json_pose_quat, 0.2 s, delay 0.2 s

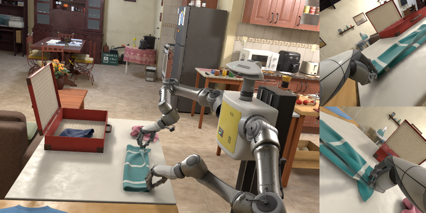R 495 -243 34, 20 -5 -98, 98 3 20, 0, tips 18 46 132, 25 63 135, 6 63 135, -11 58 131. L 523 174 35, 27 -25 -93, -88 34 -34, 0, tips 18 -48 133, 25 -62 136, 6 -56 133, -11 -55 131. Base. Camera 830 1331 762, -24 -93 -29, -97 21 11
{"right": {"position": [0.495, -0.243, 0.034], "rotation": [0.087, 0.696, 0.711, 0.052], "gripper": 0.000, "thumb": [0.018, 0.046, 0.132], "index": [0.025, 0.063, 0.135], "middle": [0.006, 0.063, 0.135], "ring": [-0.011, 0.058, 0.131]}, "left": {"position": [0.523, 0.174, 0.035], "rotation": [0.043, -0.545, 0.818, -0.180], "gripper": 0.000, "thumb": [0.018, -0.048, 0.133], "index": [0.025, -0.062, 0.136], "middle": [0.006, -0.056, 0.133], "ring": [-0.011, -0.055, 0.131]}, "base": [0.000, 0.000, 0.000]}

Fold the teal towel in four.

{"right": {"position": [0.495, -0.243, 0.037], "rotation": [0.084, 0.696, 0.711, 0.051], "thumb": [0.018, 0.056, 0.128], "index": [0.024, 0.053, 0.132], "middle": [0.006, 0.058, 0.133], "ring": [-0.011, 0.057, 0.131]}, "left": {"position": [0.524, 0.174, 0.038], "thumb": [0.019, -0.060, 0.128], "index": [0.023, -0.051, 0.131], "middle": [0.006, -0.057, 0.133], "ring": [-0.011, -0.056, 0.131]}}
